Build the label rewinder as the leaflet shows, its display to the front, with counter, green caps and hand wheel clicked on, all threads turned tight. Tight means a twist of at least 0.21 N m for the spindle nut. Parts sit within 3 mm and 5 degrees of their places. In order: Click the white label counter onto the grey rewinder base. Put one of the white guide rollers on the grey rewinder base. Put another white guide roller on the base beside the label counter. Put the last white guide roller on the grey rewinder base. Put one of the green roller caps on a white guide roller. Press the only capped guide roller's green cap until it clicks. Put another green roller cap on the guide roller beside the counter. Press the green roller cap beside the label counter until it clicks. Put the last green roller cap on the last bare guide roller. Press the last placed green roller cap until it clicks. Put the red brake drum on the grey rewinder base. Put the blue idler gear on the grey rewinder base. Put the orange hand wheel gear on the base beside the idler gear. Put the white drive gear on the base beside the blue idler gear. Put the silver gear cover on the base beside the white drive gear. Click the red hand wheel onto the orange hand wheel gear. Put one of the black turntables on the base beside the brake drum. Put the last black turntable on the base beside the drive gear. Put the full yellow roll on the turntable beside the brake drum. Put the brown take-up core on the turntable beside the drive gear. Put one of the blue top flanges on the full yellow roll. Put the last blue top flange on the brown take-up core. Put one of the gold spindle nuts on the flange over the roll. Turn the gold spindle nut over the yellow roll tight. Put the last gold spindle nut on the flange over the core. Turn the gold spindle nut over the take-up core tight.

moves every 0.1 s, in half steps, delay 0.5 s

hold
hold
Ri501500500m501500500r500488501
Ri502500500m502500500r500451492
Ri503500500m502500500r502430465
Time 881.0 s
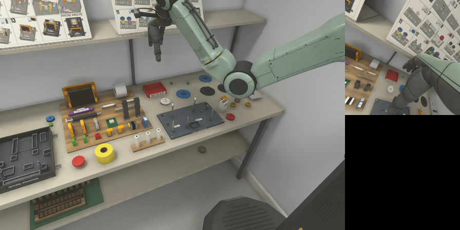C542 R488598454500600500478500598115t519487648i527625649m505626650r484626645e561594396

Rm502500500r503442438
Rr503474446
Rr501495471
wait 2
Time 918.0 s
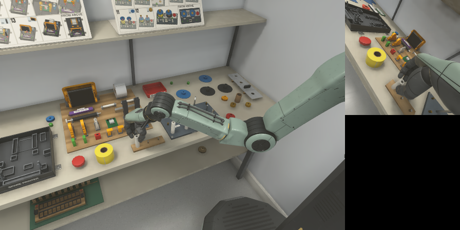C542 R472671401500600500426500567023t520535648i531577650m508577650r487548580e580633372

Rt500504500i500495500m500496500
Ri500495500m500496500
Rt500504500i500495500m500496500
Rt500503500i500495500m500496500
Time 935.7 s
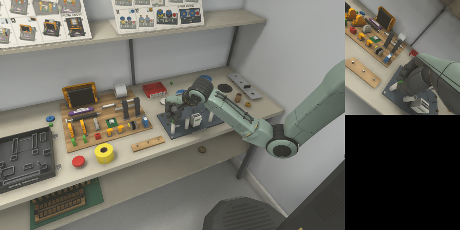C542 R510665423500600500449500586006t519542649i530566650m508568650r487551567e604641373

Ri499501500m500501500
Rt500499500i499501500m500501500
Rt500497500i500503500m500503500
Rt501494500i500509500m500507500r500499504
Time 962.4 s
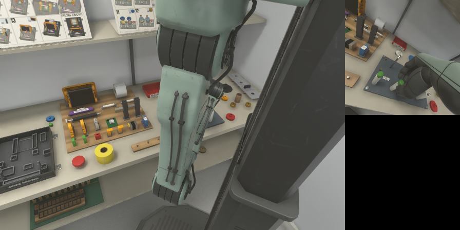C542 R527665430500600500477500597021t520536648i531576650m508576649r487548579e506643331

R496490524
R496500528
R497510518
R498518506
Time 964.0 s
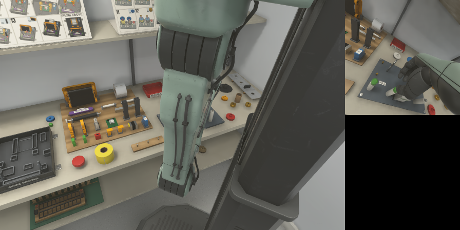C542 R526662436500600498478502597020t520537648i531576650m508576649r487548580e510644338

R459438505t500500499
R433438514
R414450525
R403462528
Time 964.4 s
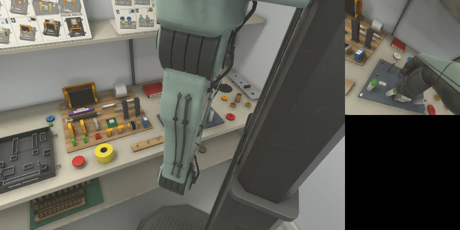C542 R525660437500600498477502597022t519535650i531576650m508576649r487548580e510644339

R400470526500490502500
R398474526502480502500
R398478526502472502500
R400480526500464500500
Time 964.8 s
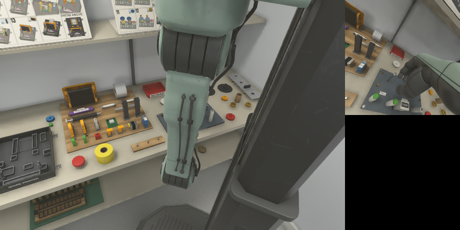C542 R512647439500600500477500597022t519535649i531576650m508577649r487548580e512644346

R401484526500462500500
R400486524500462502500
R398492520500462502500
R396502515500462502500
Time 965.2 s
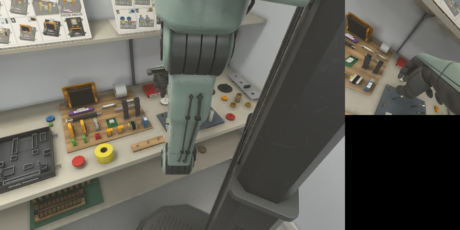C542 R490641445500600500465500594022t519535649i531576650m508577649r487548580e510643356

R399514510500462502500
R399524506500462502500
R404536500502462504500
R406544494502464504500
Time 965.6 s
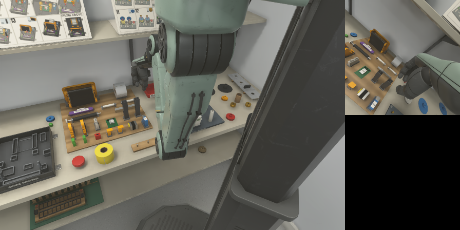C542 R467638450501600500440501580022t519535649i531576650m508577650r487548580e504640369

R413554487500464502500
R417562483500462502500
R421566481502462502500
R423566480502464502500
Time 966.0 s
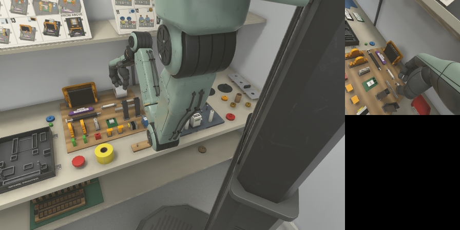C542 R445643451501600500420501560022t519535649i531576650m508577650r487548580e498638374

R421564479500464502500
R416558477500462502500
R412550477500462502500
R410542476502462502500
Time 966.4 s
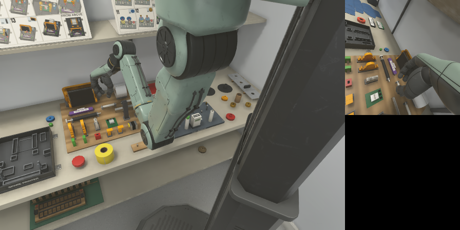C542 R426656448501600500406501535022t519535649i531576650m508577650r487548580e493637375

R406530474502464504500
R402518474500464504500
R400506474500462502500
R402496476500464502500
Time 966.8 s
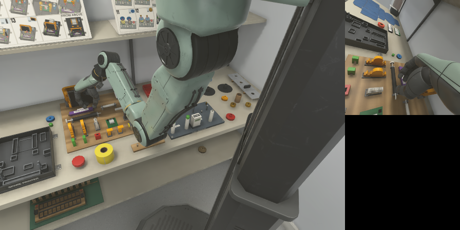C542 R407668443501600500400502507022t519535649i531576650m508577650r487548580e485633378

R409492478500466502500
R421492481500470502500
R443502487500480502500
R464512493500488502500
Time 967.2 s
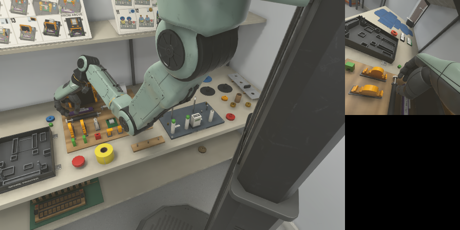C542 R385673437501600500402501479022t519535649i531576650m508577650r487548580e471625385

R484516497
R496514502500498502500
R502508502
hold
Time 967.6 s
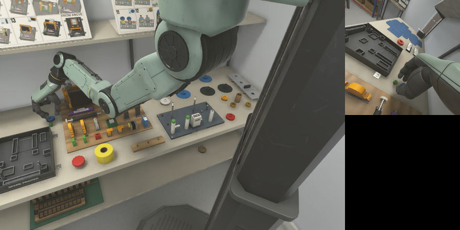C542 R369671432501600500409501460022t519535649i531576650m508577650r487548580e459615390

hold
hold
hold
hold
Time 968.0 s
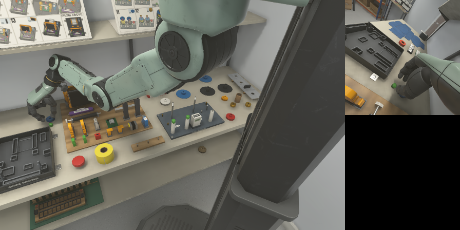C542 R366675432500600500410500456022t519535649i531576650m508577650r487548580e454610393

hold
R500500502
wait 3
R502504498
R502508494502498500500
R502512494
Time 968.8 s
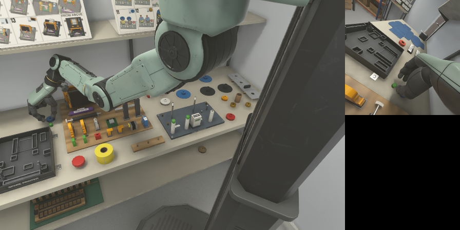C542 R366675432500600500410500456022t519535649i531576650m508577650r487548580e454610393

R500518496
R500524498
R500528500
R500526500
R500524500
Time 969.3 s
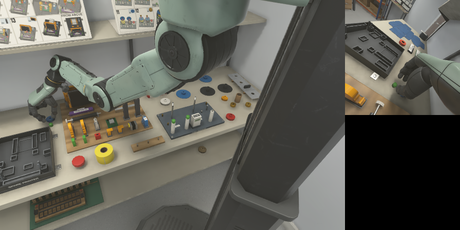C542 R366676432500600500410500456022t519535649i531576650m508577650r487548580e455610392

R500518500
R500512500
R500506500
hold
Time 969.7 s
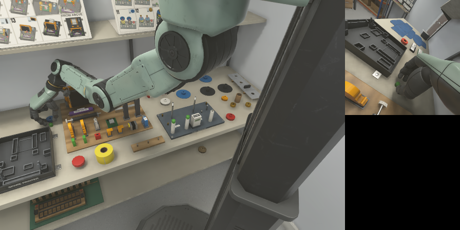C542 R366681431500600501411500455022t519535649i531576650m508577650r487548580e454610392

hold
Rt500502500i500498500m500499500
Rt500505500i500495500m500496500
Ri500495500m500496500
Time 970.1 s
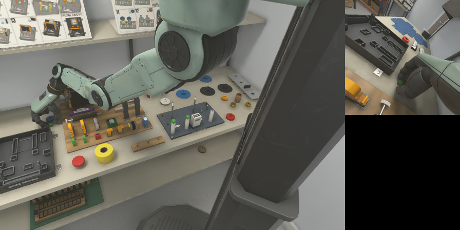C542 R366685431500600501411500455022t519535649i531576650m508577650r487548580e454609393

Rt500505500i500494500m500495500
Rt500504500i500494500m500495500
Rt500504500i500494500m500495500
Rt500499500i500500499m500495500
Rt501504499i499497499m500499500
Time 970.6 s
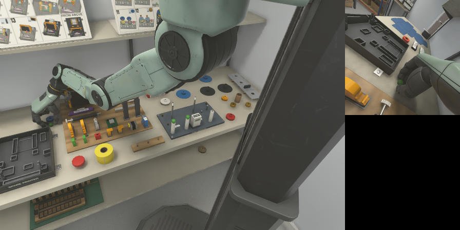C542 R366685431500600501411500455015t519539649i531572650m508574650r487548580e454609393

Rt502511497i499494498m499497498r500500498
Rt502515496i499492498m499497498r500500496
Rm500496498
Ri498492497m500496498r500500496
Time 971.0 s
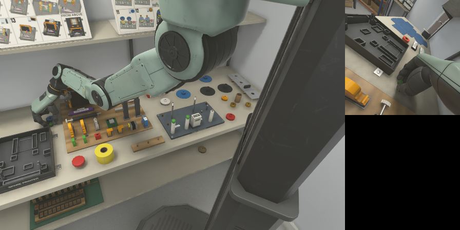C542 R366685431500600501411500455010t519540649i531568651m508569650r487548580e454609393

Rm500495498r500500497
Rr500500497
Rr500501497
R500496500t502514496r500501497
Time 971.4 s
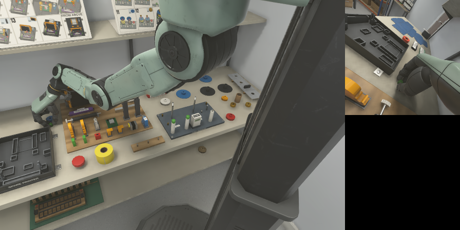C542 R366685431500600501411500455007t519542649i531568651m508569650r487548576e454609393

R502478498500508500500r500501497
R504460496500516500500r500501497
R511454493500522500500t502514495i498491497
R517458489500526500500t502516495i498490497m500494497r500501498
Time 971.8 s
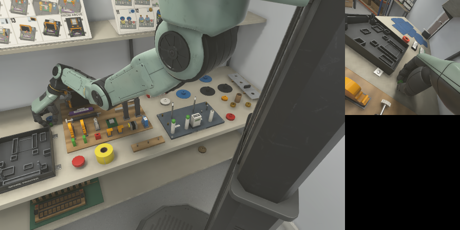C542 R366685431500600501411500455007t519542649i531568650m508568649r487549572e454609393

R521464484498530500500t502517494r500502499
R526468478498534500500i498489496
R532470475500536500500
R537474471500536500500m499493497
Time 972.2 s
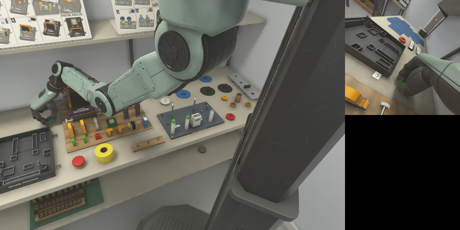C542 R367678430500600501406500465007t519543649i531568650m508568650r487550568e458616388

R539478469500536500500
R541482469500536498500
R541486469498538498500
R541488469498538500500
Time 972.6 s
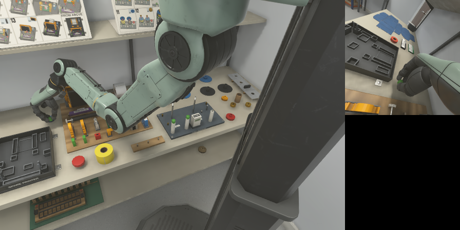C542 R373670426500600500401500490006t519543648i532567650m508569649r487552567e468626379

R543490469500536500500
R543492467500536498500
R541492467500538498500
R541492467500536498500
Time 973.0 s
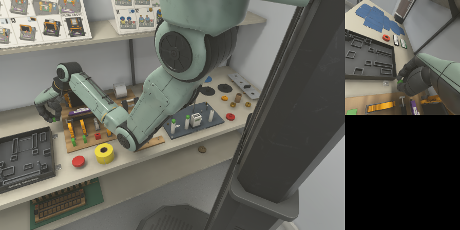C542 R382666419500600500402500518006t519543648i532567650m508569649r487552567e477635368

R543494469500536498500
R545494472500536500500
R547494472498536500500
R546494474498538498500
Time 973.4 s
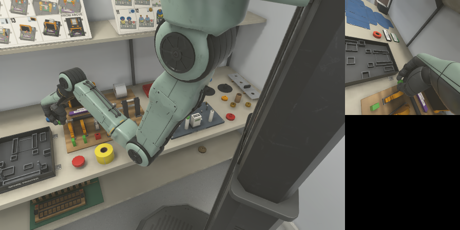C542 R392664412499600500411499546006t519543648i532567650m508569649r487552567e487640358

R546492478500538498500
R550492482500536498500
R557492485498534498500
R571490488498530498500
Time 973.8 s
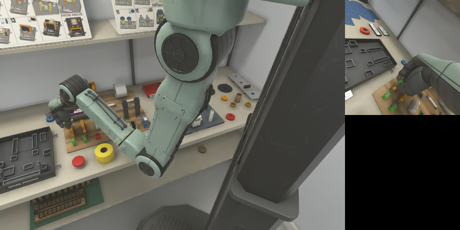C542 R400662406499600500425499566006t519543648i532567650m508569649r487552567e493642352

R585488493500522498500
R598486504500510498500
R605484519
R602486531
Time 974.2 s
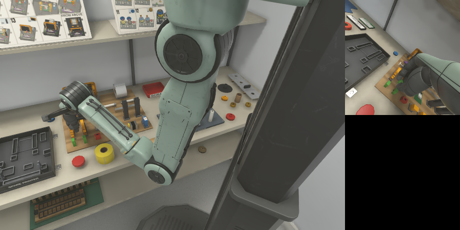C542 R413660401499600500449500586006t519543648i532567650m508569649r487552567e502643346

R595488538
R587488541
R581488543
R577488541
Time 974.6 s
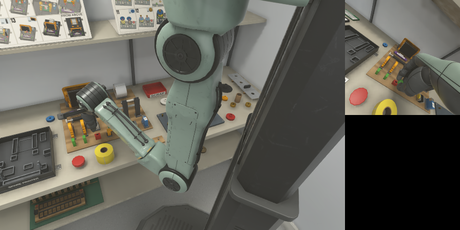C542 R434657402499600500458500591006t519543648i532567650m508569649r487552567e515644339

R575490538
R573490540
R573490540
R573490538
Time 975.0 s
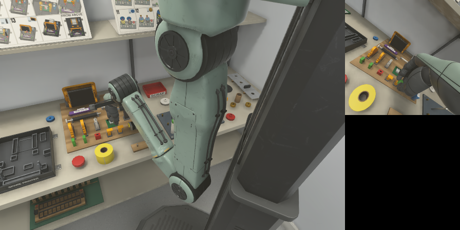C542 R454654411499600500458500591006t519543648i532567650m508569649r487552567e519643332

R575490538
R577490537
R581490537
R583494535t503516495i497489496
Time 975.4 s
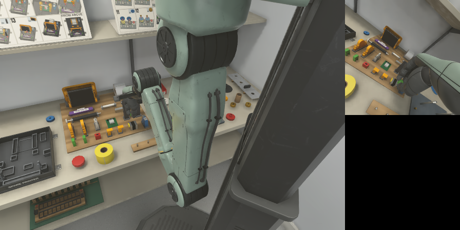C542 R468652418499600500458500591006t519543648i532567650m508569649r487552567e517643330

R587494535
R592496534
R596498532
R600498530
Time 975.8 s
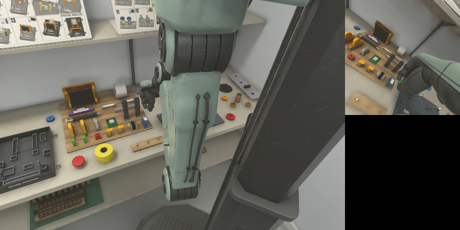C542 R487649428499600500458500591006t519543648i532567650m508569649r487552567e512644334

R604500529
R606504525
R609506521
R607510519
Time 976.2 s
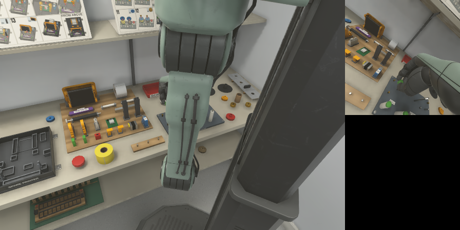C542 R508648435499600500458500591006t519543648i532567650m508568649r487552567e511644343

R607514519
R601520518
R589528515
R567536512
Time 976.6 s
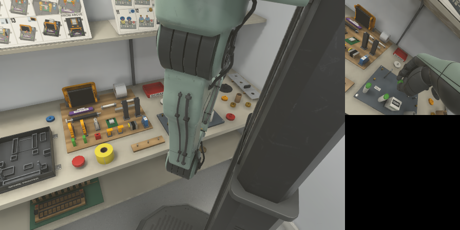C542 R531649441499600500458500591006t519543648i532567650m508568649r487552567e517643354

R540540507
R516536501
R504524500
R500512500
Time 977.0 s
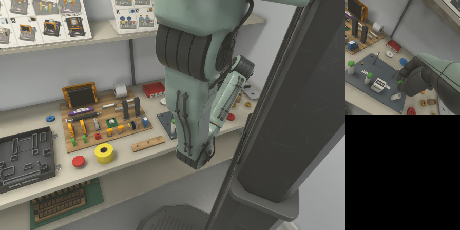C542 R553654444499600500458500591006t519543648i532567650m508568649r487552567e526641361

R498506500
R498502500
hold
hold
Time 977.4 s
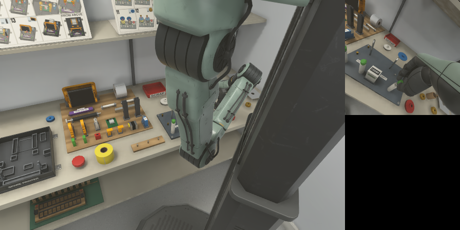C542 R559661445499600500458500591006t519543648i532567650m508568649r487552567e527641361

hold
hold
hold
R500500498
hold
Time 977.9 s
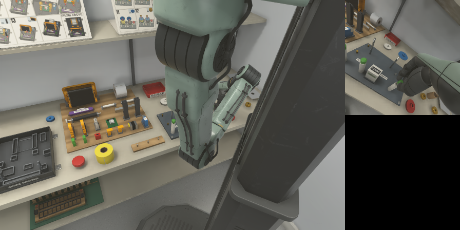C542 R559662445500600500458500591006t519543648i532567650m508568649r487552567e527641360

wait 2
R498502500
R496504500i497488495
R498508500
R500512500
R500512500
R500512500
